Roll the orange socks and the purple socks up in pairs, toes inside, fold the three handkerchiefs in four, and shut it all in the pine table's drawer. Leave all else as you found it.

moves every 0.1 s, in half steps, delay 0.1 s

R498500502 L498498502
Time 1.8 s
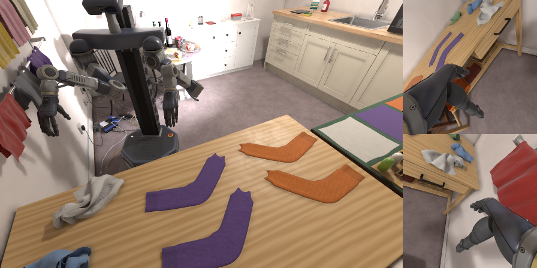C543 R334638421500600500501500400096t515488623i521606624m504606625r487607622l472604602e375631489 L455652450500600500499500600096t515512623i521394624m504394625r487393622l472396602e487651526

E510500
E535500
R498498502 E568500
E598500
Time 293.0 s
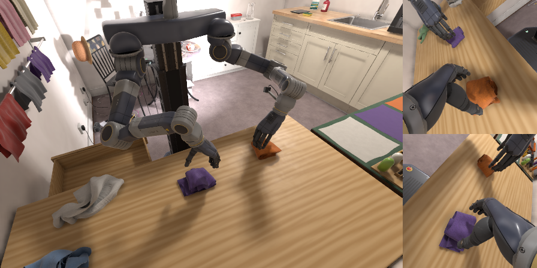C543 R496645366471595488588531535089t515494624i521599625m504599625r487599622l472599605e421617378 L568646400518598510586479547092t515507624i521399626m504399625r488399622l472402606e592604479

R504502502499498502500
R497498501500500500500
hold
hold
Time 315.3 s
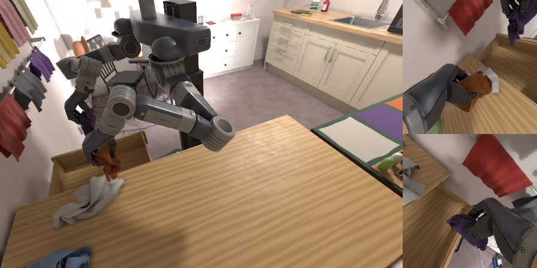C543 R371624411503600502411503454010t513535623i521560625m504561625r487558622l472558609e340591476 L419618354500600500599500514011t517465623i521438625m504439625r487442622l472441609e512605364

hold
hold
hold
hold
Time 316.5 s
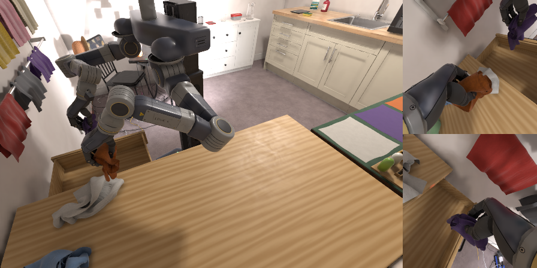C543 R371632409507600504411508455010t513535624i521560625m504561625r487558622l472558609e339589477 L418618354500600500599500514011t517465623i521438625m504439625r487442622l472441609e511605364

R497542490502502494500
R499540492503502492500
R496538492503502492500
R493538492502502494500
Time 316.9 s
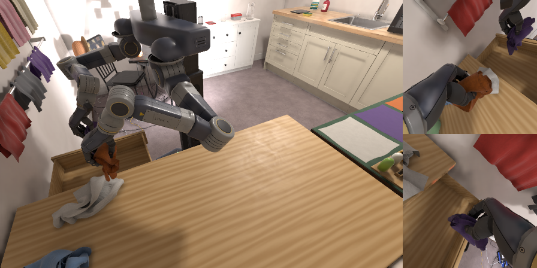C543 R371642407512599506411514457010t513535624i521560625m504561625r487558622l472558609e340592477 L418618354500600500599500514011t517465623i521438625m504439625r487442622l472441609e511605364

R492536494502502494500
R491534496502502494500e502512504
R488534496501502496500e502510504
R485532494502502497500e502512504
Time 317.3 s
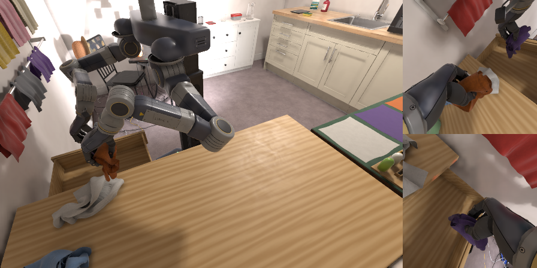C543 R369650405517598508411519458010t513535624i521560625m504561625r487558622l472558609e340596478 L418618354500600500599500514011t517465623i521438625m504439625r487442622l472441609e511605364

R482530491502502497500e506524505
R478530489501502496500e507528508
R476528489501502496500e504518505
R476526489
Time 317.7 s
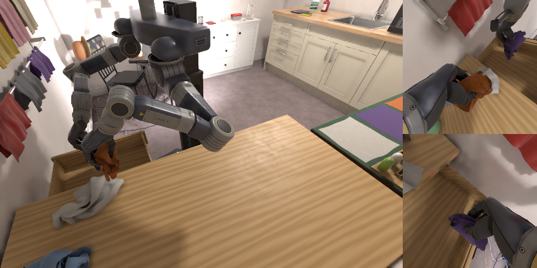C543 R364657403520598509411522460010t513535624i521560625m504561625r487558622l472558609e342600479 L418618354500600500599500514011t517465623i521438625m504439625r487442622l472441609e511605364

R477526491501500498500
R476526489
R474526488499500502500
R473524490496502505500
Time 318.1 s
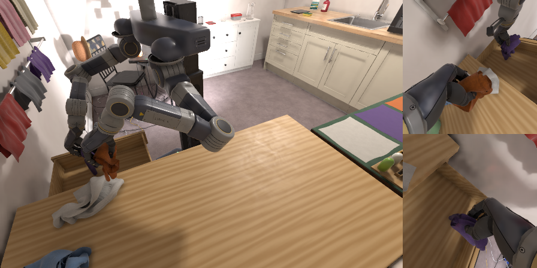C543 R359663400521597510411524460010t513535624i521560625m504561625r487558622l472558609e342603479 L418618354500600500599500514011t517465623i521438625m504439625r487442622l472441609e511605364

R471524489496500505500
R470524487498500503500
R470522487498500503500e504502495
R470520487496500505500e502498494
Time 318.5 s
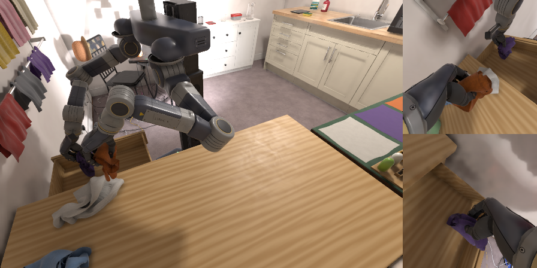C543 R352669397519598509411520460010t513535624i521560625m504561625r487558622l472558609e343605479 L418618354500600500599500514011t517465623i521438625m504439625r487442622l472441609e511605364

R468518489498500506500
R471518489497500508500
R473518490494500511500
R473518490494502511500
